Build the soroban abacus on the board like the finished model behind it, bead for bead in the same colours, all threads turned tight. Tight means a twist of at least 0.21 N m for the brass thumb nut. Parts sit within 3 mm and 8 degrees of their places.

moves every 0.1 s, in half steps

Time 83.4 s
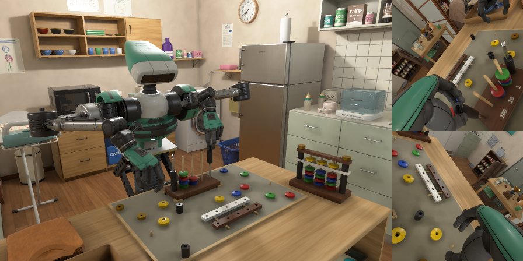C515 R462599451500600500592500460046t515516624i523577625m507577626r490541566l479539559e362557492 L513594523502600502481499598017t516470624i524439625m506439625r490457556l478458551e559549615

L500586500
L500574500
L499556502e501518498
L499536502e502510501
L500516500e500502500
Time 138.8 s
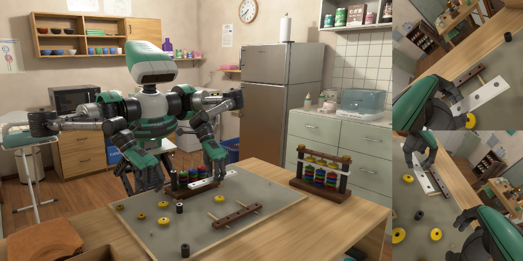C515 R462599451500600500592500460046t515516624i523577625m507577626r490541566l479539559e362557492 L514606484500600499441501581021t515471624i524435625m507434625r490460558l479460553e545551577

L451428570t502486496r500499498l500499498e511460528
L451428570e505456524
L451428570e502458521
L450432568i499508498r499498499l500499499e501460518
L454436563
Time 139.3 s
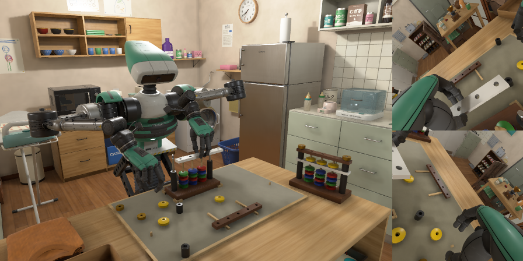C515 R462600451500600500592500460046t515516624i523577625m507577626r490541566l479539559e362557492 L503591499500600499441501581021t515471624i524435625m507435625r490459556l478459551e547541584

L464454553
L473474540
L485500521
L492516507
L499518502
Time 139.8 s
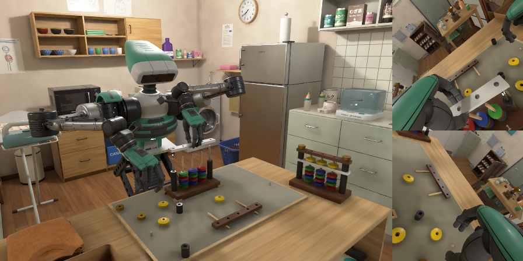C515 R462600451500600500592500460046t515516624i523577625m507577626r490541566l479539559e362557492 L496584509500600500441500581021t515471624i524435625m507435625r490457556l478458550e547538585

L500508500
hold
hold
L499500502
L498502503
L495506506
